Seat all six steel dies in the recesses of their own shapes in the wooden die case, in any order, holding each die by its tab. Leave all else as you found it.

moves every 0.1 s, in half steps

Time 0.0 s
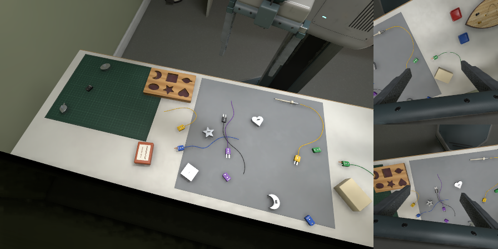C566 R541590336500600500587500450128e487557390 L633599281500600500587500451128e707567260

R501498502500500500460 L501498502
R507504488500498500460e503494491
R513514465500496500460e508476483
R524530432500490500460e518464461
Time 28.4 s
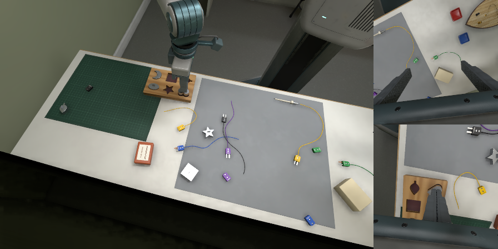C566 R501634346500600500479500402000e481568429 L633599281500600500587500451128e707567260

hold
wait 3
R504498499
hold
hold
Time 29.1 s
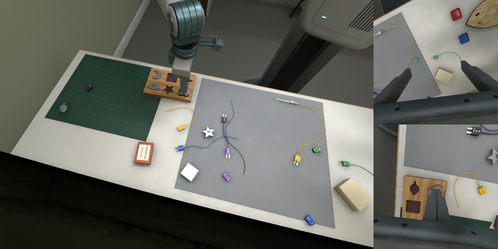C566 R501634346500600500479500402000e481569429 L633599281500600500587500451128e707567260

R502496501
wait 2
R502498501
R500500500
R500504500
R500506500
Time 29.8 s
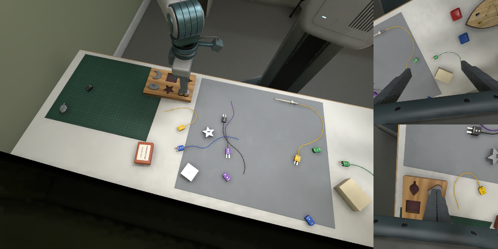C566 R501635346500600500479500402000e481569429 L633599281500600500587500451128e707567260

R501510502
R501510502
R501512502
R502508501
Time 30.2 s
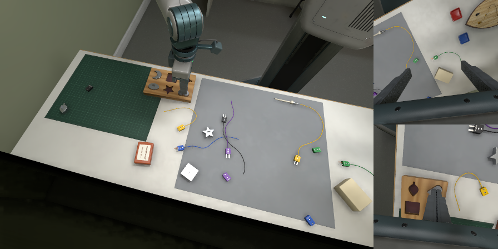C566 R501637346500600500479500402000e481569429 L633599281500600500587500451128e707567260

hold
hold
hold
R502498501500500500536
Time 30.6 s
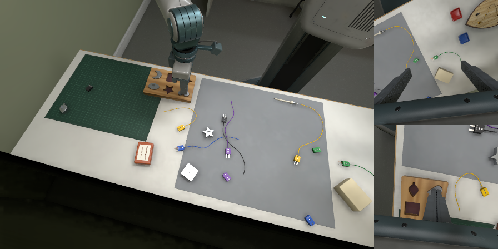C566 R501638346500600500479500402000e481570429 L633599281500600500587500451128e707567260

hold
hold
hold
R501490498500498500500
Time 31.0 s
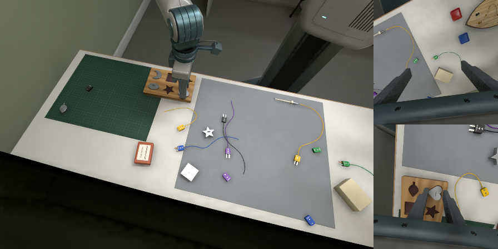C566 R501638346500600500479500402036e481570429 L633599281500600500587500451128e707567260

R502464493500496500500
R503442474500490500500
R504440430498472501500e500476423
R507454383500452500500
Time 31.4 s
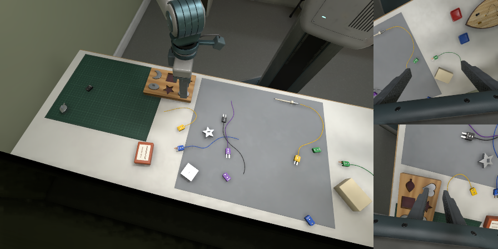C566 R501630339501600500489500401036e480568424 L633599282500600500587500451128e707567260

R510472351501432502500
R513486338501422502500
R513494333498416501500
R511496334498414501500
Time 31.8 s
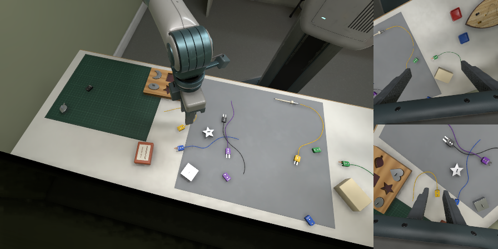C566 R503628312501600501533501406036e484566398 L633599281500600500587500451128e707567260

R511498334498414501500
R510500336497418503500
R510502345497426503500
R508506364497440503500
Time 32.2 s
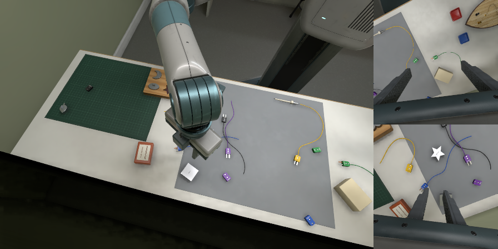C566 R505628285501600501572500430036e495566372 L633599281500600500587500451128e707567260

R506516400497462503500
R503524439497480503500
R500520471
hold
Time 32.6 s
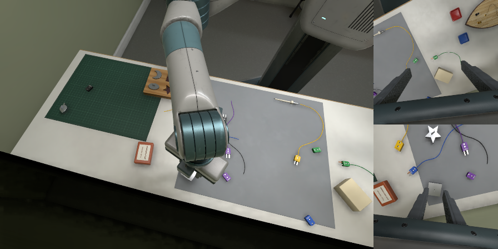C566 R505631274500600501580500440036e503567359 L634599281500600500587500450128e707567260

R499502498498500501500
hold
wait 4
R499498504
hold
